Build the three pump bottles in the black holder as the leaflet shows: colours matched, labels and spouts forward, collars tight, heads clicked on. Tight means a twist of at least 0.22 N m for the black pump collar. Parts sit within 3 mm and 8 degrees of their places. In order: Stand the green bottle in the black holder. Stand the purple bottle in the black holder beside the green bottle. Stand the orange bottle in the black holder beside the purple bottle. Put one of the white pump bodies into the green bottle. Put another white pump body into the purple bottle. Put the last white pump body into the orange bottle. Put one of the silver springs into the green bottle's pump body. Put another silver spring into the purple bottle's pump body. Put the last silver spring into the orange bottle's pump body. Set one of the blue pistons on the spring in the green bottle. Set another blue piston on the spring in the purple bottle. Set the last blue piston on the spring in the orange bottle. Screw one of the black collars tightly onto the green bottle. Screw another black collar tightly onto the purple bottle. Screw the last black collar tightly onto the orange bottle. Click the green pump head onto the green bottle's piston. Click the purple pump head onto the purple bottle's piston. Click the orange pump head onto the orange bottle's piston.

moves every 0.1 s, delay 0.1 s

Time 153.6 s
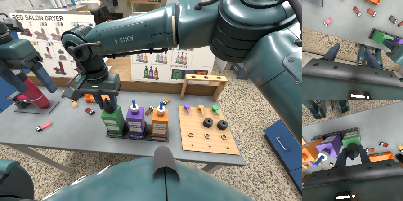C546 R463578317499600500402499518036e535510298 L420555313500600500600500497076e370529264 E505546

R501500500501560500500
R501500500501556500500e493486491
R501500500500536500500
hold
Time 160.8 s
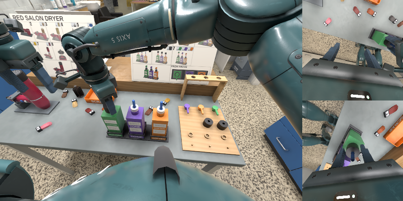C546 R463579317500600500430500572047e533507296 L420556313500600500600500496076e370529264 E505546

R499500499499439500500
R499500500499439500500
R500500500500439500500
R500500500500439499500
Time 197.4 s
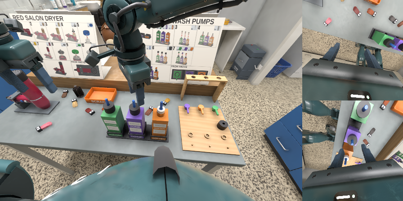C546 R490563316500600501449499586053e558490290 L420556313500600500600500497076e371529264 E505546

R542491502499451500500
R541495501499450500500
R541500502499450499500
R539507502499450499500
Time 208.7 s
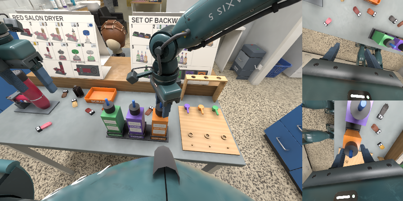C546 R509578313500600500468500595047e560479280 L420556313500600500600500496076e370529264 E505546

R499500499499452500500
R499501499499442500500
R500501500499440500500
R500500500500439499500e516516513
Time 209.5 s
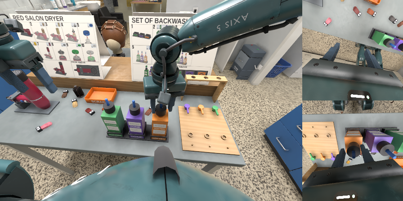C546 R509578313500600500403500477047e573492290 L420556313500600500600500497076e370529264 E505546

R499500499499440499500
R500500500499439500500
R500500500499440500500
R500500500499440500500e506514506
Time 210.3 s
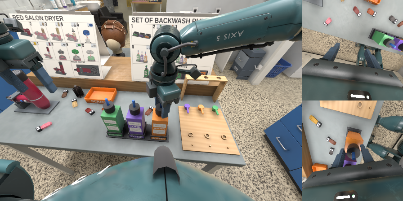C546 R509578313500600500544500410047e580506297 L420555313500600500600500497076e370529264 E505546

R500500499499440500500
R500500500500440500500e502513504
R500500500500439500500
R499500499499439500500
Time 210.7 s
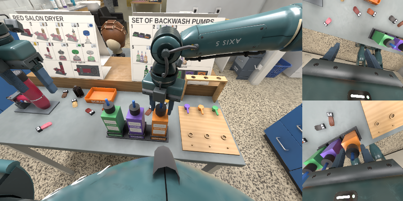C546 R509578313500600500597500477047e581512299 L420556313500600500600500496076e370529264 E505546

R499500500499444499473e500509503
R500501500500465499500
R500500500500487500500
hold
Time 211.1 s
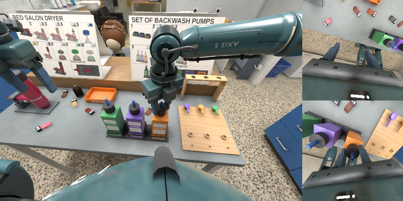C546 R509578313500600500587500549036e582516300 L420555313500600500600500497076e370529264 E505546

R500500500500504500500
R500500500500525500500
R500500500500547500500
R501501500500558500500e498486496
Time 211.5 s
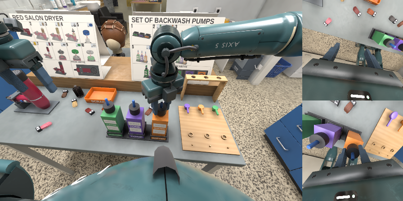C546 R509578313500600500593500538035e582515300 L420555313500600500600500497076e370529264 E505546

R500501500501560500500
R500500500501561500500
R500501500501561500500
R500501501501561500500e497486495
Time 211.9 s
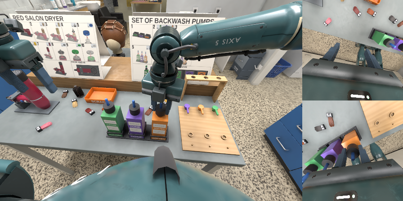C546 R509578313500600500588500453035e581510298 L420556313500600500600500496076e370529264 E505546

R500501501502560500500
R500501501502560500500
R501501501502560500500e495484493
R501501502502561500500
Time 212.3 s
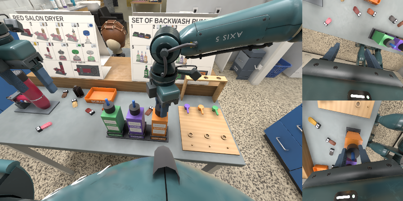C546 R509578313500600499519499402035e579505297 L420556313500600500600500497076e370529264 E505546

R501500502502561499500
R501500502502561499500e489481491
R501500502503561499500
R501501502503560498500
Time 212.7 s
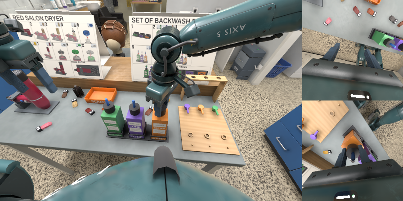C546 R509578313499600498435498424035e577498293 L420556313500600500600500497076e370529264 E505546

R501501502502560498500
R502500502501561499500e484479487
R502500502501561499500
R502500501502561498500
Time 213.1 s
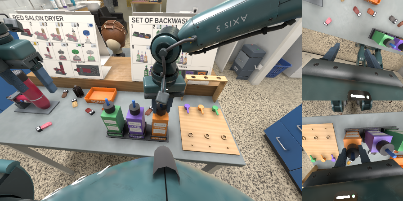C546 R509578313499600499400499503035e572490289 L420556313500600500600500497076e370529264 E505546

R502500501502560498500
R502500501501560499500
R501500501501557499500
R501500501501536499500
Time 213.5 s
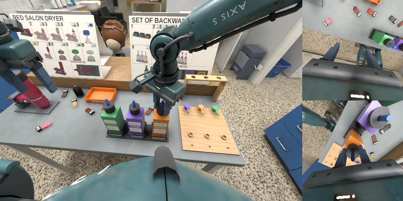C546 R509578313499600499439500579035e564483283 L420556313500600500600500497076e370529264 E505546

hold
hold
R501500501502500499500
hold
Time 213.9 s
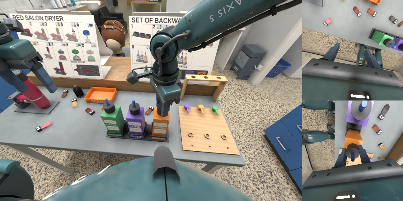C546 R509578313499600499467501595035e561480281 L420556313500600500600500496076e370529264 E505546

hold
R500500502501499499512
hold
hold
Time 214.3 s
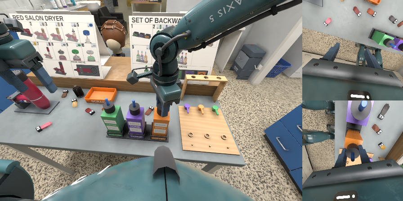C546 R509578313500600499468501595039e561480281 L420556313500600500600500496076e370529264 E505546

hold
R500500499501495500500
R500500499500475500500
R500500499499453500500
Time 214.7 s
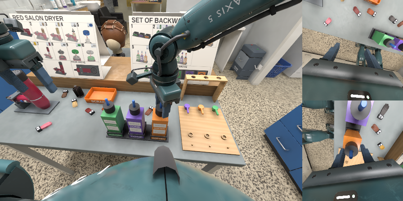C546 R509578313500600500465500594047e560480281 L420556313500600500600500497076e370529264 E505546

R500501500499442500500
R500501500499440500500
R499501500499439499500e515517513
R499500500499439500500
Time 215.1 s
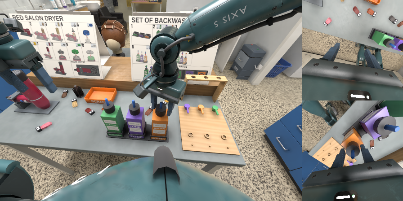C546 R509578313500600500410500543047e569487286 L420556313500600500600500497076e370529264 E505546

R499500500499439500500
R500500500499440500500
R500501500500440500500e510516509
R499501500500440500500
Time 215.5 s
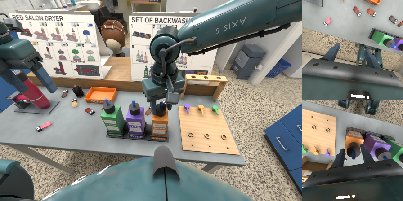C546 R509578313500600500410500456047e574495292 L420555313500600500600500497076e370529264 E505546

R499500499499439500500
R500500499499439500500e507516507
R500500500499440500500
R500500500499440499500
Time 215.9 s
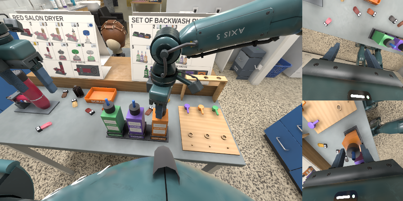C546 R509578313500600500478500402047e578502295 L420556313500600500600500496076e370529264 E505546

R500500500499440500500
R499500500499439500500e504512505
R499500499499439500500
R500501499500440500500
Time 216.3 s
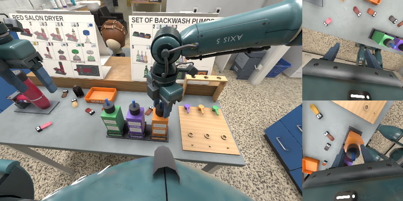C546 R509578313500600500562500422047e580508298 L420556313500600500600500497076e370529264 E505546

R500501500499440500500
R500500500499440499500e501509503
R499500500500439500500
R499500500500444500473
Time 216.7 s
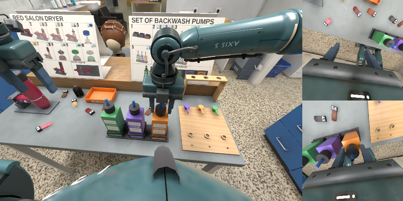C546 R509578313500600500600500499047e581514299 L420556313500600500600500497076e370529264 E505546

R500500500499465500500
R500500500500487500500
R500500500500498500500
R500500500500504500500
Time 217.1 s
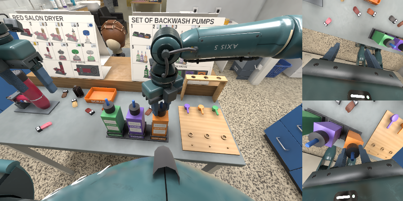C546 R509578313500600500586500551036e582517300 L420556313500600500600500497076e370529264 E505546

R500500500500525500500
R500500500501547500500e498489497
R500500500501558500500
R501500501501561500500
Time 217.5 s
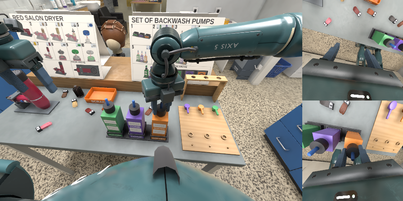C546 R509578313500600500598500518036e582515300 L420556313500600500600500497076e370529264 E505546

R501500501501561500500e497487496
R500500501501560500500
R500500501502560500500e496485495
R500500501502561500500
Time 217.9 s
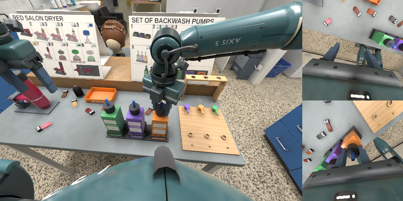C546 R509579313500600499576500435036e581510298 L420556313500600500600500496076e370529264 E505546

R501500501502561500500e495484494
R500500501501561500500
R500500501502561500500e494483492
R500500501502561500500
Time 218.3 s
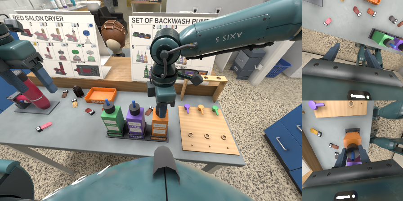C546 R509579313500600499497499400036e579504296 L420556313500600500600500497076e370529264 E505546

R501500501502560500500
R501500502502560500500e491480491
R501500502503561500500
R501500502503561499500
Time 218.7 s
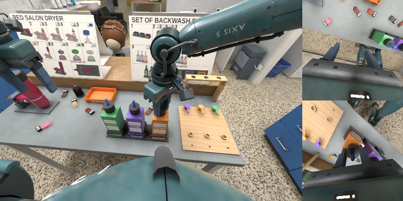C546 R509579313499600498420498440036e576497293 L420556313500600500600500497076e370529264 E505546

R501500502502560499500
R501500501501560499500e483480487
R502500501501560499500
R502500500501561499500
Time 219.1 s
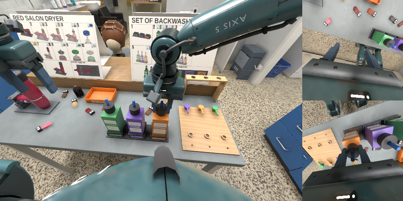C546 R509579313499600499403499525035e571489288 L420556313500600500600500497076e370529264 E505546

R501500500501561499500
R501500501501557499500
R500500501501536499500
R500500501
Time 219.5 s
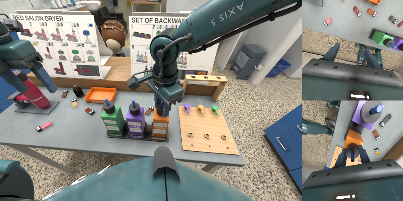C546 R509579313500600500457500590035e563482282 L420556313500600500600500497076e370529264 E505546

hold
hold
R500500501501500500512
hold
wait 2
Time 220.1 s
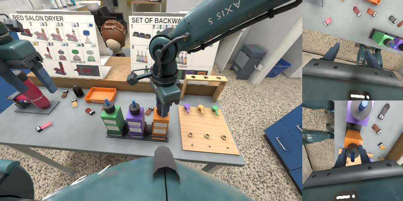C546 R509579313500600499467501595035e561481282 L420556313500600500600500496076e370529264 E505546

hold
hold
R500500499500486500500
R500500499499463500500
